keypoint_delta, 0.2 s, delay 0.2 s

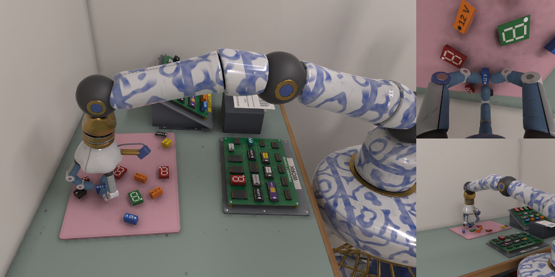R -211 573 513, -14 99 3, -32 -2 -95, 20, tips 0 -18 133, 16 9 132, -16 9 133. Base. Camera 594, 4 63 78, 100 -6 0

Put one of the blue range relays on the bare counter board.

R500500500498500494502500506t500506499i496497498m500500500 B500500500
